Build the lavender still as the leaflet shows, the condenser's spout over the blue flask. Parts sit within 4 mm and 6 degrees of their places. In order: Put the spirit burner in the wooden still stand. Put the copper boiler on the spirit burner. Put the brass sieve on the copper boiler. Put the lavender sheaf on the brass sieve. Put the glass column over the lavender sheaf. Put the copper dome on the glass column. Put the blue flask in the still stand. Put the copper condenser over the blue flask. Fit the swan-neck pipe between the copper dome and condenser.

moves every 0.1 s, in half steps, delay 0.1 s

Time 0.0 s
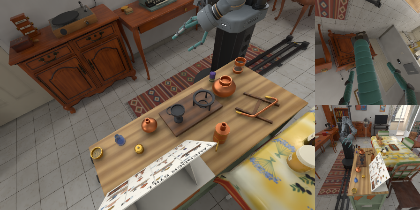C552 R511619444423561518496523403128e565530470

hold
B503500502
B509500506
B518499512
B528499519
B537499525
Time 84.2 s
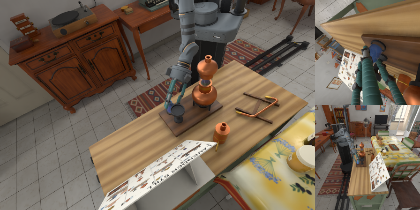C552 R488662367458561433533579552051e519564443

R502512500
R502512500
hold
hold
R500504500500500500514
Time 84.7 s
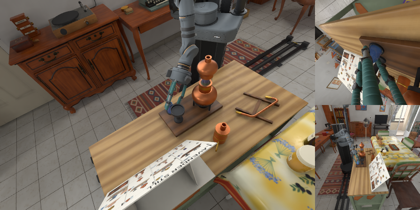C552 R488665367458561433533579551051e519567442

hold
hold
hold
hold
hold
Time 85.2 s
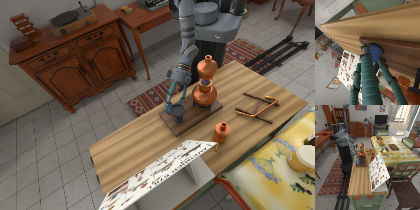C552 R488665367458561433533579551065e519567442

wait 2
R509482516500500500524
R519464535
R518454547
R506452552
R485448558
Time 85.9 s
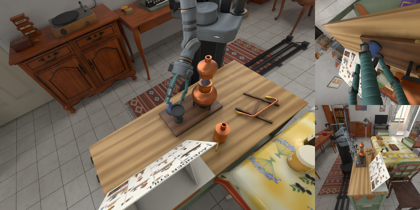C552 R491657375458561433533579551085e521558451

R466446564
R457446568e473440559
R457446568
R458448564
R459454561
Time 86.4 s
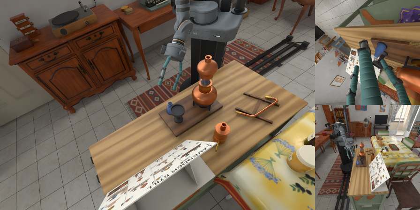C552 R484644391458561433533579551089e517545465

R465460550
R477470535
R488484519
R495496505
hold
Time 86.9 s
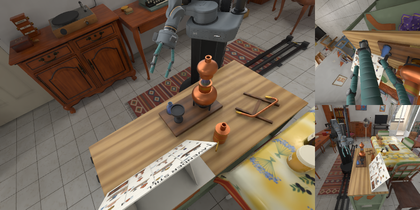C552 R476634403458561433533579551089e513537479

hold
hold
hold
B503499504
B509495516
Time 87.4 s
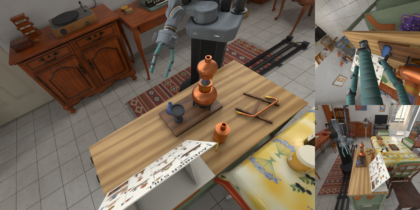C552 R476634403458561433533579551089e513537479

B518489533
B526484548
B531480559
B533477564
B531475564
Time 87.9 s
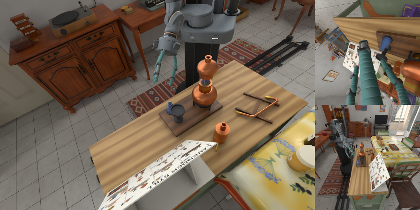C552 R482634383469561427525579556090e507537466

B527476558
B522480548
B514485533
B506493516
hold
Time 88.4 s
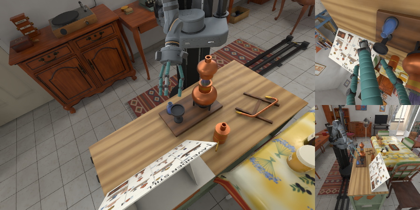C552 R490634364483561423514579560090e500537448

hold
hold
hold
hold
hold
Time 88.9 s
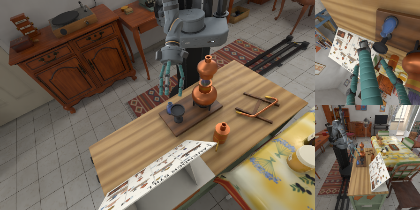C552 R490634365483561423514579560089e500537448

R512494477504494501500
R523486450506486501500
R533482430511480502500
R539478423513476502500
R549480421513474502500
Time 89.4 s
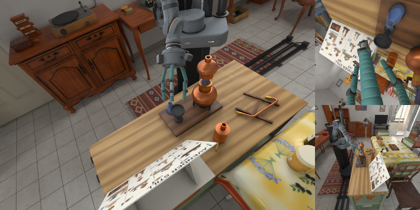C552 R497631351493567426504574567089e498536442

R556484423513474502500
R566492431513472503500
R573498438513470503500
R577506449515470503500
R577514460515470503500
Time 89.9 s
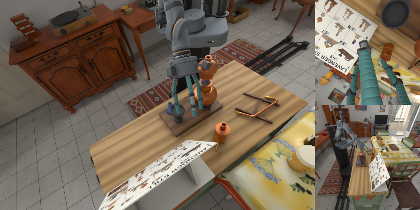C552 R512629334508576435485565574089e500535428

R579524469513470503500
R578530480513472503500
R578534490513474502500
R573540497513474502500
R559534500511478502500
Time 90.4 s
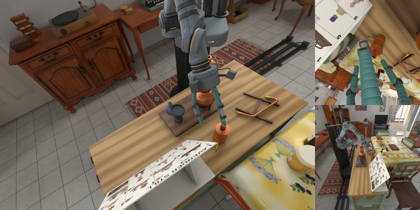C552 R536638327523585452461553575089e511540409

R543526501508484500500
R525514501
R506504501500498500500
hold
hold
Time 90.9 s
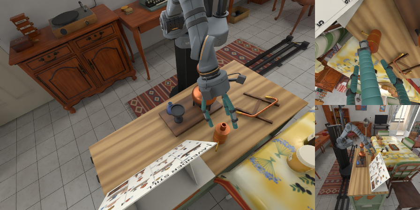C552 R542642327526587457455550574090e513543405

R503520493
R507538484
R507542482
R505538485
R506532489
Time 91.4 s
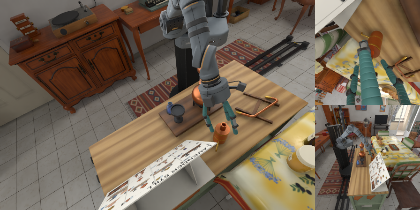C552 R543649324526587458455550574090e514547401

R506530489
R506528491
R507524493
R503514495
hold
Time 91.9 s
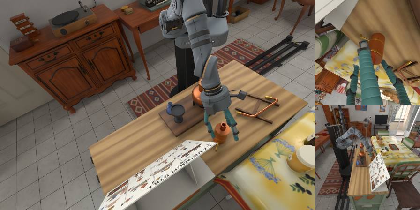C552 R544657322526587457455550574090e516554396

hold
hold
R500500500500500500475
hold
hold
hold
